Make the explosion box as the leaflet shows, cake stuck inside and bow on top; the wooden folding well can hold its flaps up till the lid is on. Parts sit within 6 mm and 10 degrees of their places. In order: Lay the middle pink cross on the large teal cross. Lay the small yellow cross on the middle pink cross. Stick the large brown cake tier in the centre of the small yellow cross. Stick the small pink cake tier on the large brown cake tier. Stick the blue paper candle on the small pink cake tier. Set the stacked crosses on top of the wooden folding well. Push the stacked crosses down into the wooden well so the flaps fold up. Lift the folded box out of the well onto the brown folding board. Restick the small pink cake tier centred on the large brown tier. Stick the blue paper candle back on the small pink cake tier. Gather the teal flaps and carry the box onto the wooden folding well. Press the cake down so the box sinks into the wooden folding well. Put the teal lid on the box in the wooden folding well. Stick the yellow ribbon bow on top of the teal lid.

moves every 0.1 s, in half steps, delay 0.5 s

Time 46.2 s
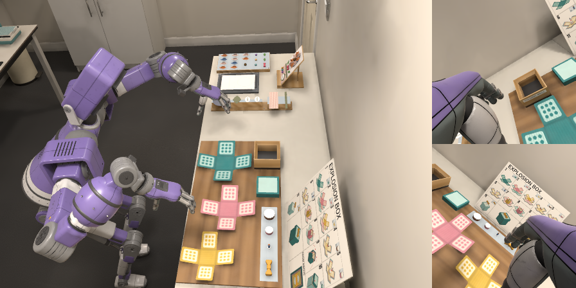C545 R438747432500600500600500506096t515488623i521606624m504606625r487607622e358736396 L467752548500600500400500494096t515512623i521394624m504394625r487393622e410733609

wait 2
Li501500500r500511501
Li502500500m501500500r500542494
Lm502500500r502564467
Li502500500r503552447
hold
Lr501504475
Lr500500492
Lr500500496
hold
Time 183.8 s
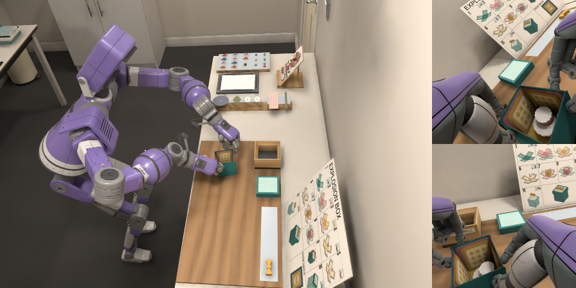C545 R468795514532579553586500448009t515529625i515565626m506544573r490540565e388735445 L482795533508599493415510552010t515470624i515434626m507457573r490460565e425760617

R499502498498500501500 L502502503
R497502495497502502500 L504502507501502502500i500501500
R495502491495502503500t500499500i500501500 L508504509t500501500i500499500
R495502491495502503500t500498500i500502500 L508502509501502502500t500502500i500498500
R494504490495502503500t500498500i500502500 L505502509501502502500t500503500i500497500
R494504490495502503500t500497500i500503500 L508502509501502502500t500503500i500497500
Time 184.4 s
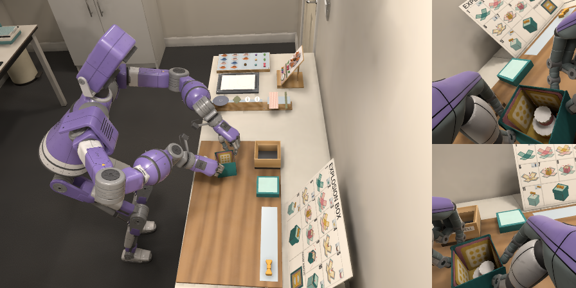C545 R468796514532579553586500448009t515529625i515565626m506544573r490540565e388735445 L482796533508599493415510552010t515470624i515434626m507457573r490460565e425760617

R495502491495502503500t500494500i500505500 L507502508501502502500t500505500i500495500
R497502495497502502500t500488499i500510499m500500501r500500501 L504502507t500510500i500491499m500500501r500500501
R498500497t500484499i500513500 L503502505t500515500i500488499
Ri500513500 Lt500514500i500489500
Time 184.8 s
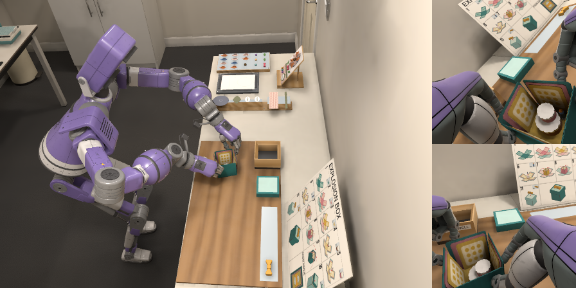C545 R467797512531581550585500447012t515528625i515566626m506544573r490540565e388734445 L483796535506600494416509553012t515471624i515432626m507457573r490460565e425760618

R500500500m500500501 Li500493500
Lm500500501
hold
hold
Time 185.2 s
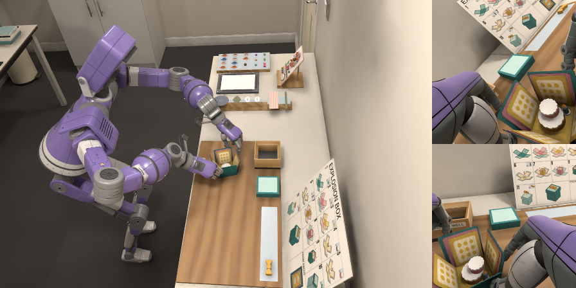C545 R466798510530583547584500446024t515519625i515574625m506544573r490540565e387734444 L484797537506600495416508554024t515479625i515424626m507457573r490460565e425760618

R497502499497502502500t501497501i500504500 L503502501501502502500t500504500i500496500
R496504498493504504500t501491501i500510500 L504504502501504502500t500509500i500491500
R496504498492504507500t500486501i499514500 L506506506501504502500t500514500i500486500
R495504496491504508500t500488500i500512500 L506508506502504503500t501513500i501488500
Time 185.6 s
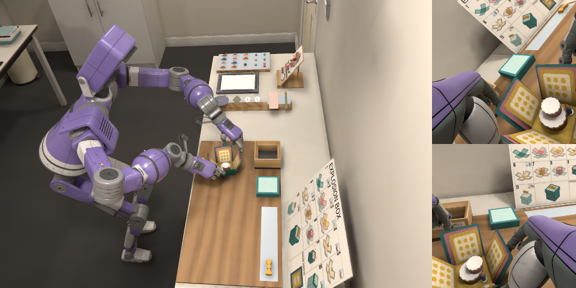C545 R466798510530583547584500446040t515509624i515584626m506544574r490540566e387734444 L485797537505600495416508554040t514490624i515415625m507457574r490460566e425760618

R494506494490504506500 L506508506502504503500
R495508496490504506500 L507506503502504503500
R495508496491504505500t500502501i500498501 L508508505502504503500
R495508496493504504500t500509502i500492502m500500497r500500498 L506508506501504502500t500496501i500504501m500500499
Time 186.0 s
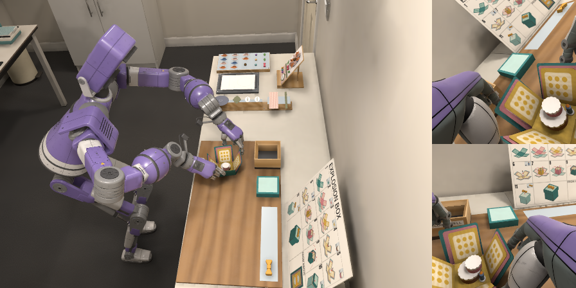C545 R465798510529585544583500444049t515503625i515591626m506544574r490540566e389733445 L485797537505600495417507556049t514496625i515409626m507457574r490460566e425760618

R493508497494504506500t500513502i500489502r500500497 L506510506501504502500t500492502i500508502m500500498r500500498
R496506498494502506500t500508501i500493501m500500497 L505508504m500500497r500500497
Rt500504501i500496501m500500497r500500497 L501506502503502501500m500500497
R500502500t500503500i500497500m500500497r500500497 Lm500500497r500500498
